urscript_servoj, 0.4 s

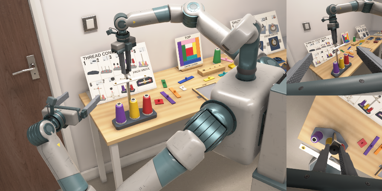R joints 116 12 -113 66 -61 86 50, 717 -75 287, 1 0 -100, -5 -100 0, 27. L joints 33 46 18 106 -63 83 -30, 556 340 395, 36 -93 -9, -93 -37 3, 128. Torso joints 630. Base. Camera -315 947 1019, 57 -63 -52, -76 -64 -6
servoj([2.0161, 0.2177, -1.9753, 1.1460, -1.0613, 1.4929, 0.8745]) # right
rq_move(201) # right
servoj([0.5674, 0.7945, 0.3080, 1.8547, -1.0941, 1.4523, -0.5193]) # left
rq_move(0) # left
set_torso([0.630])
set_base([0.000, 0.000, 0.0000])

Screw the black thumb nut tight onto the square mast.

servoj([2.0905, 0.1763, -2.1474, 1.1400, -0.9055, 1.4051, 1.9704]) # right
rq_move(220) # right
servoj([0.5668, 0.7940, 0.3079, 1.8543, -1.0945, 1.4525, -0.5202]) # left
set_base([0.000, 0.000, -0.0002])
